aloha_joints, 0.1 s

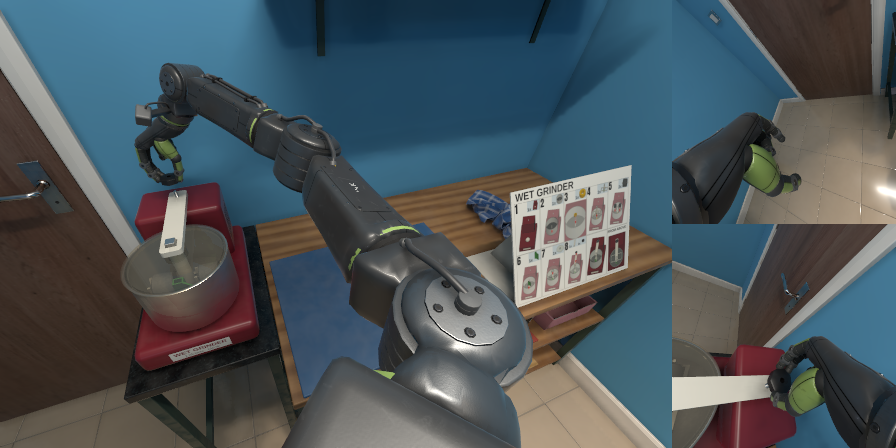R joints 92 39 -71 39 88 -70 -21, 676 -386 305, -1 1 -100, 95 31 0, 32, tips 14 22 124, 24 68 126, 7 70 126, -10 43 56, -22 42 51. L joints 25 74 9 129 76 -97 35, 379 356 328, 0 -1 -100, -100 1 0, 36, tips 15 -12 124, 15 -82 125, 7 -43 74, -10 -40 66, -21 -39 60. Torso joints 416. Base. Head -61 40. Camera 64 -74 635, 37 -67 -64, -88 -48 0
[0.444, 1.288, 0.161, 2.251, 1.333, -1.698, 0.606, 0.38, 0.015, -0.012, 0.124, 0.015, -0.082, 0.125, 0.007, -0.043, 0.074, -0.010, -0.040, 0.066, -0.021, -0.039, 0.060, 1.614, 0.688, -1.231, 0.680, 1.536, -1.222, -0.362, 0.33, 0.014, 0.022, 0.124, 0.024, 0.068, 0.126, 0.007, 0.070, 0.126, -0.010, 0.043, 0.056, -0.022, 0.042, 0.051, 0.416, 0.000, 0.000, 0.000, -1.066, 0.693]

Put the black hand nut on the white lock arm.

[0.444, 1.288, 0.161, 2.251, 1.333, -1.698, 0.606, 0.38, 0.015, -0.011, 0.124, 0.015, -0.082, 0.125, 0.007, -0.043, 0.074, -0.010, -0.040, 0.066, -0.021, -0.039, 0.059, 1.589, 0.698, -1.227, 0.701, 1.533, -1.203, -0.356, 0.18, 0.015, 0.040, 0.120, 0.023, 0.059, 0.123, 0.006, 0.061, 0.123, -0.011, 0.043, 0.056, -0.022, 0.042, 0.051, 0.416, 0.000, 0.000, 0.000, -1.065, 0.693]
